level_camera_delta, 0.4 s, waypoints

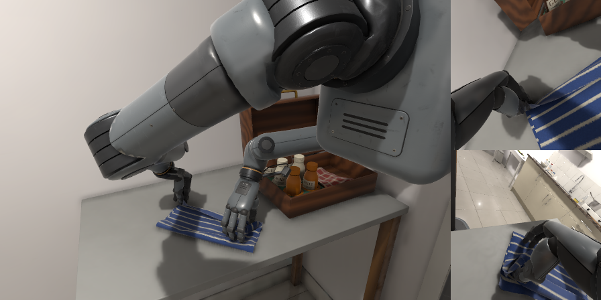R 38 513 630, -2 100 -4, -53 -4 -85, 59, tips 17 8 123, 27 84 124, 6 83 124, -16 82 122. L -155 513 784, -2 100 -6, -42 -6 -91, 0, tips 14 -46 122, 24 -50 125, 6 -50 126, -13 -47 121. Camera 537, -1 40 92, 100 3 0

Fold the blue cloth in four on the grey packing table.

R501500501500500500493t500507501i500496500m500498500r501495500 L501501501494501502500t509463478i498525487m500514492r500500500
